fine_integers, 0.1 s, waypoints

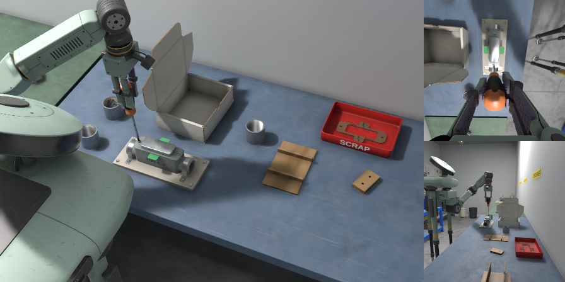R 569 73 241, -1 0 -100, -100 -3 1, 31. Base. Camera -342 -640 1249, 61 32 -72, 43 -90 -5
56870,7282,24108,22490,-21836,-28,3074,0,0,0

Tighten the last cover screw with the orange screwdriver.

56869,7182,24108,27171,-15627,-1,19,18,-62,0
